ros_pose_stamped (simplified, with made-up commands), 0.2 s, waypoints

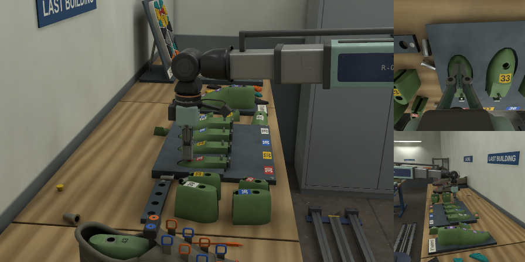R 669 -96 47, 0 -1 -100, 1 -100 1, 0. Camera 547 1041 517, 8 -94 -34, -100 -9 2
pose: {position: {x: 0.6686, y: -0.0955, z: 0.0475}, orientation: {x: 1.000, y: 0.003, z: 0.000, w: 0.003}}
gripper: {position: 0.0000}

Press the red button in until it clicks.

pose: {position: {x: 0.6706, y: -0.0953, z: 0.0255}, orientation: {x: 1.000, y: 0.004, z: 0.001, w: 0.003}}
